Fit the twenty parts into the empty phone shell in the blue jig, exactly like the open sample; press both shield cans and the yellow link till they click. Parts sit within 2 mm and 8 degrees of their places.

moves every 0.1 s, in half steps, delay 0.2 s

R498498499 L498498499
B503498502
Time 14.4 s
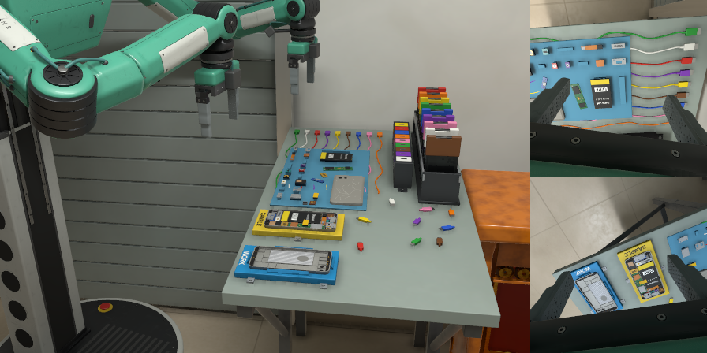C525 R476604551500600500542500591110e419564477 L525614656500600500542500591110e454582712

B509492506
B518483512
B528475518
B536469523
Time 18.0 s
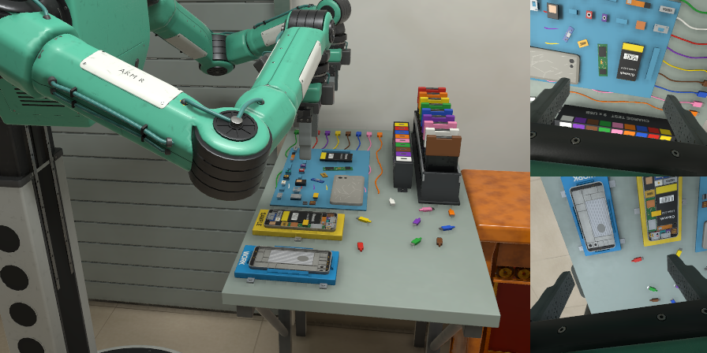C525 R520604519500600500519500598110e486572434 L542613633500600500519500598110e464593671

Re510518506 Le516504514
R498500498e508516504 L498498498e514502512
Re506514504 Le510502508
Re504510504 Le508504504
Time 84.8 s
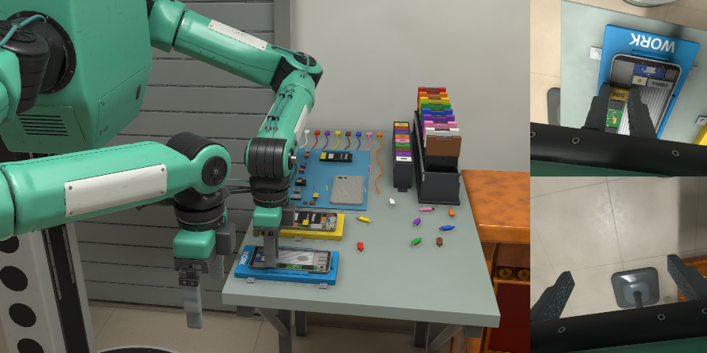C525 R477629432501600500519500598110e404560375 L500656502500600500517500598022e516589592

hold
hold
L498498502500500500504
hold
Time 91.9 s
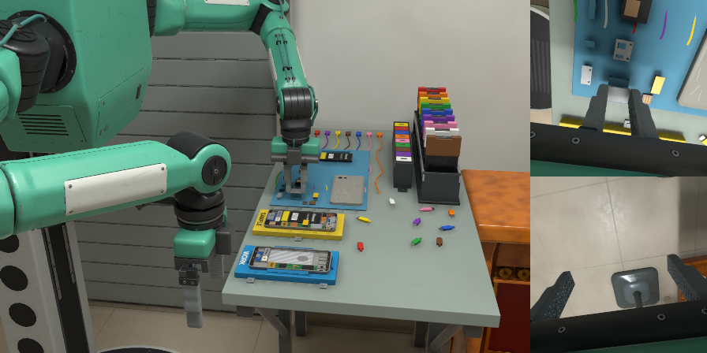C525 R477629433501600500519500598110e404560375 L515654577500600501599500483024e500564661

L501484384e563508397
L501492380e557514389
L499496380e549514386
L499498382
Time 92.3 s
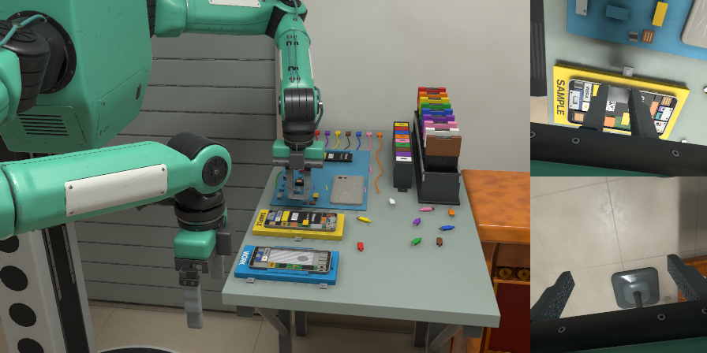C525 R477629432501600500519500598110e404560375 L516650555500600501599501483024e511565645

L501498380
L499498380
L499500382
L501502384e507514386
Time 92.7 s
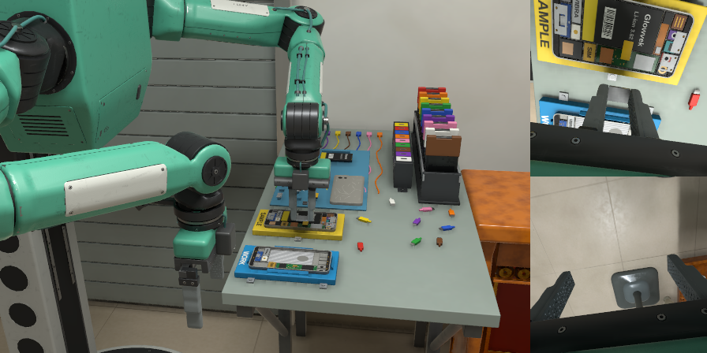C525 R477629432501600500519500598110e404560375 L517649529499600501599501483024e520568620

L501508396e501512396
L501516416e495516414
L499528444e493520442
L498532468e492520462
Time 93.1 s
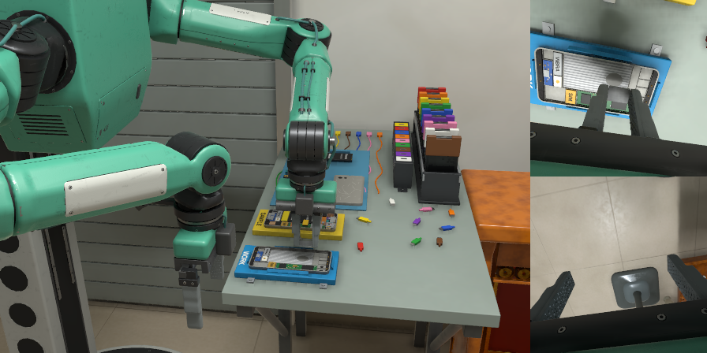C525 R477629432501600500519500598110e404560375 L517651505499600502599501483024e522571596

L500522488e494518482
hold
L498498502
hold
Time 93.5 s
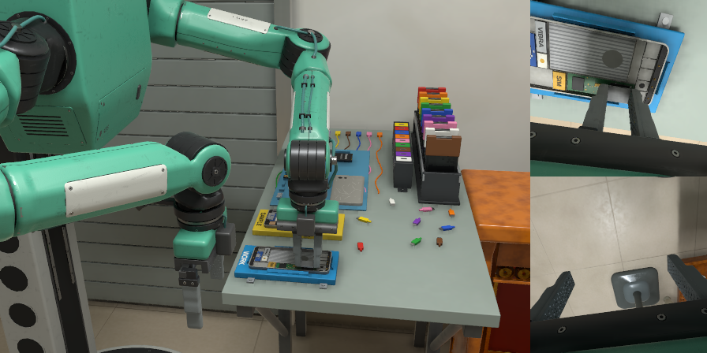C525 R477629432501600500519500598110e404560375 L517656499500600501599501483024e521575587

hold
hold
L498498504
hold
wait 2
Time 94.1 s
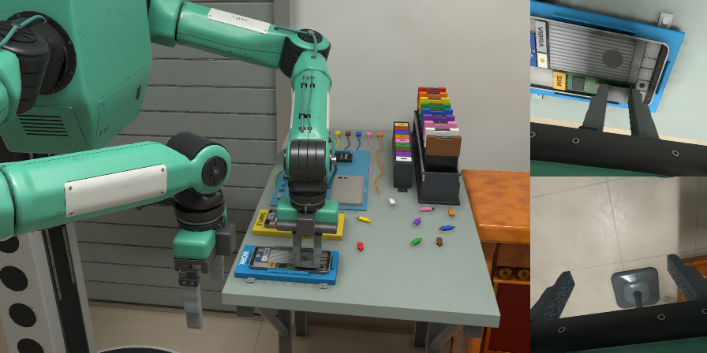C525 R477629432501600500519500598110e404560375 L517656499500600501599501483024e520575587

L500500502
L500502502
L498506502
L498508502
hold
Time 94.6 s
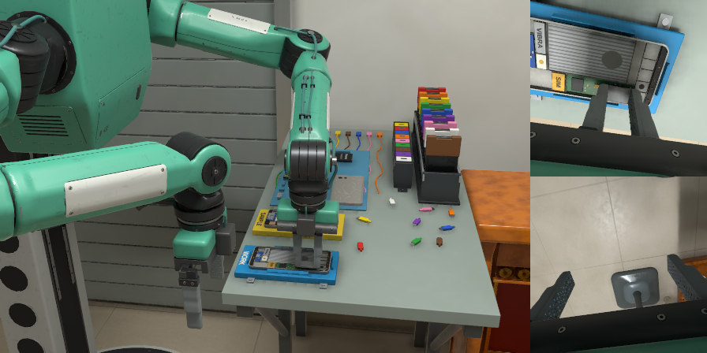C525 R477629432501600500519500598110e404560375 L517657499500600501599501483024e520576587

hold
hold
L498496502
L498494502
L498496502
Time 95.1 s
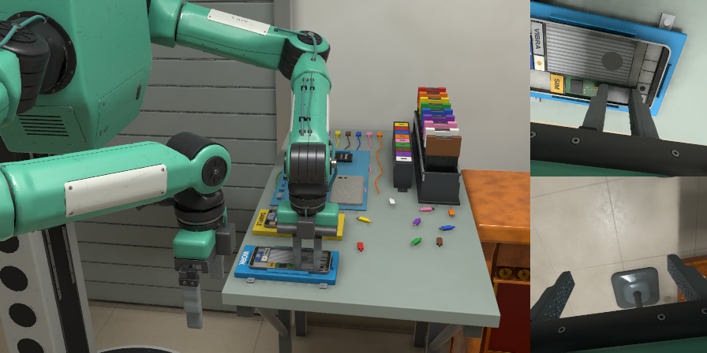C525 R477629432501600500519500598110e404560375 L517658499500600501599501483024e520576587

L500500502
L498502502
hold
hold
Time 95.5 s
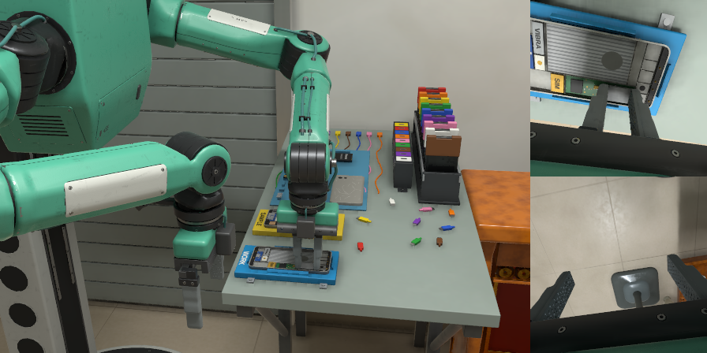C525 R477629432501600500519500598110e404560375 L517658499500600501599501483024e520576587

L500498502
hold
hold
L498498502500502500510
L498498502500502500504
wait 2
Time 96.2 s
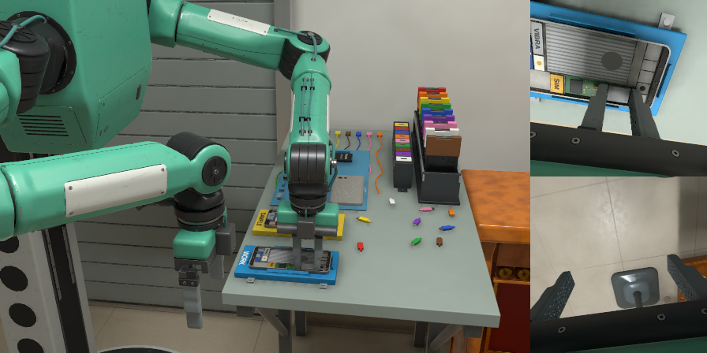C525 R477629432501600500519500598110e404560375 L517658499500600501598501482034e520576587

L498496502
L498486502
L500476502
L500480502
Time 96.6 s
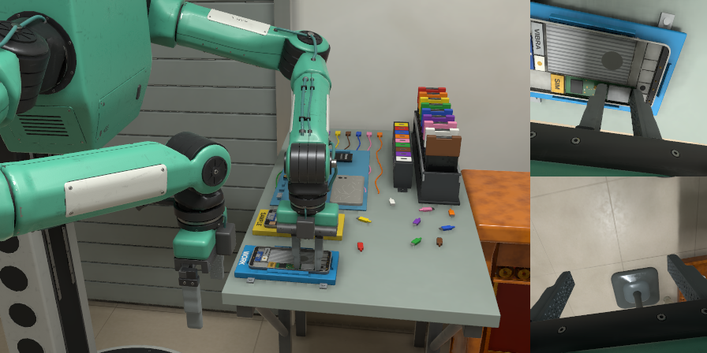C525 R477629432501600500519500598110e404560375 L517658499500600501598501482028e520576587

L498492502
hold
hold
L498502502498498500471
L498504504
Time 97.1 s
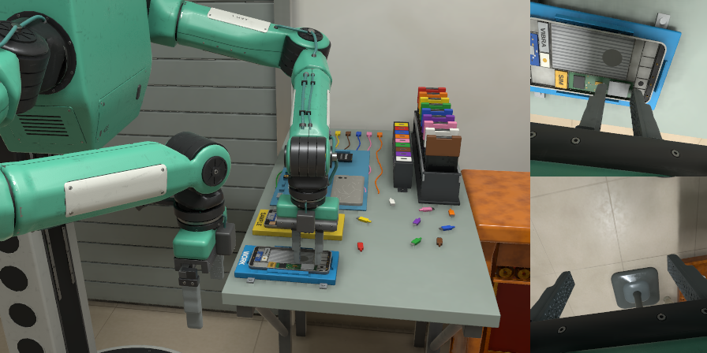C525 R477629432501600500519500598110e404560375 L517655499500600501598501482028e521575588

L498506504500500500500
L498508502
L498506502
L498504502
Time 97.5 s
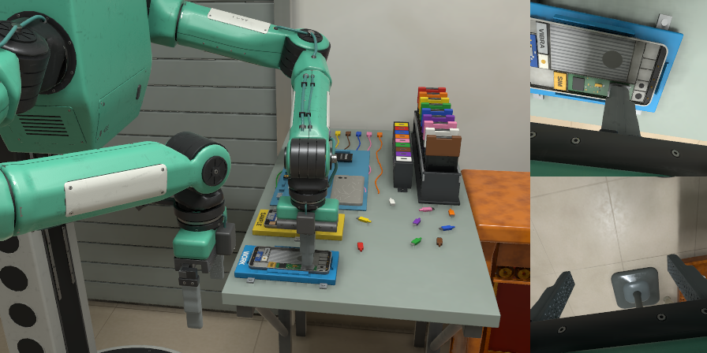C525 R477629432501600500519500598110e404560375 L517656499499600501598501483000e521575588

L498504502
L498504502
hold
hold
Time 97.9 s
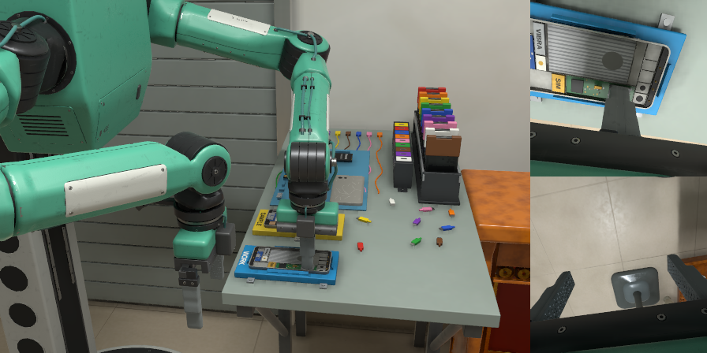C525 R477629432501600500519500598110e404560375 L517657499499600501598501483000e520576588

L498504502
L498506502
L498510502
L498510502
L498512502
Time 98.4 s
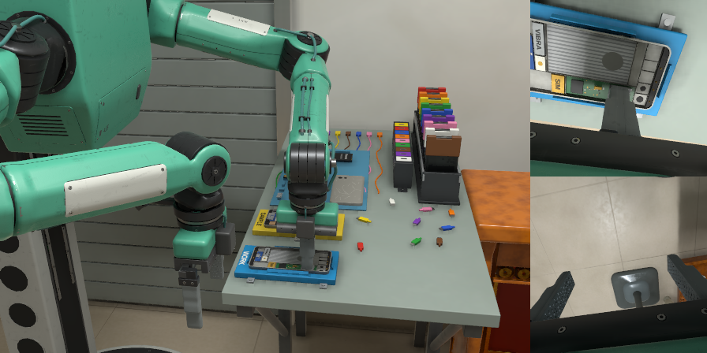C525 R477629432501600500519500598110e404560375 L517658499500600501598501483000e520577587

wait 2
L498504502
L498496502
L498486502
L498478502
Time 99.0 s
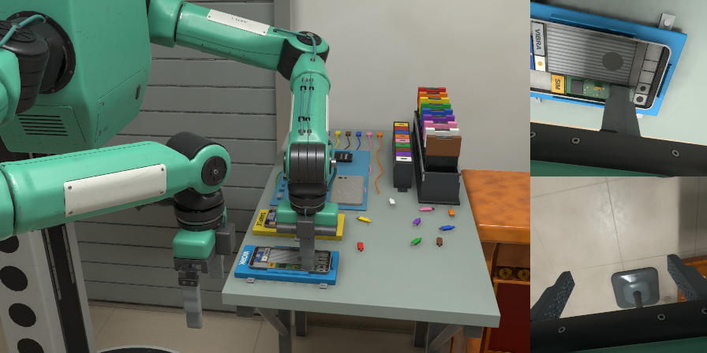C525 R477629432501600500519500598110e404560375 L517658499500600501598501482000e520577587

R498496502500500500500 L498482504
hold
R498498502
hold
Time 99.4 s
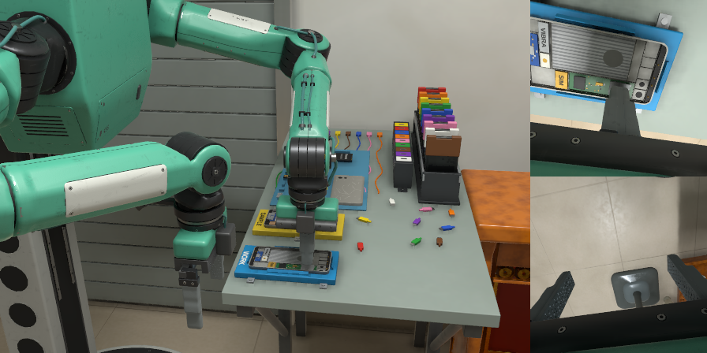C525 R477629432501600500519500598110e404560375 L517655499500600501598501482000e521575588

L500496504500500500521
L500486520e504488516
L502474544e508478540
L503474576e509474572
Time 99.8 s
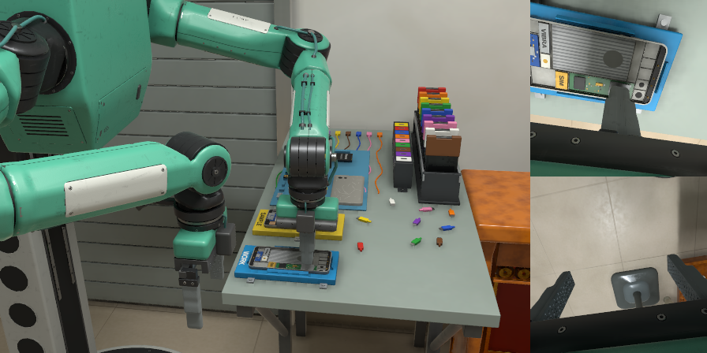C525 R477629432501600500519500598110e404560375 L517655499499600501598501482008e521575588

L505480602
L507488618
L507492622
L507496622e481484616
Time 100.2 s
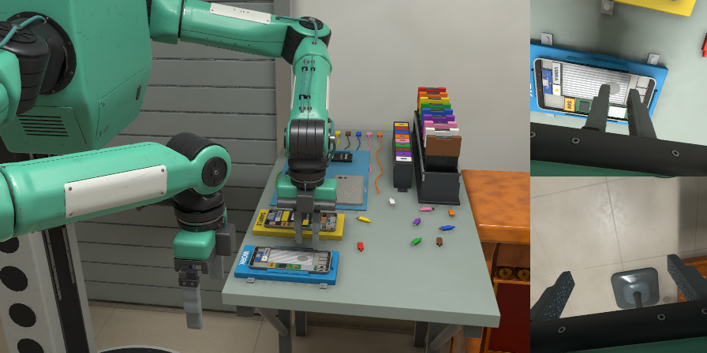C525 R477629432500600500519500598110e404560375 L518650514500600501598500482021e522571603

L507498622e475478612
L507500622
L505500622
L507500624
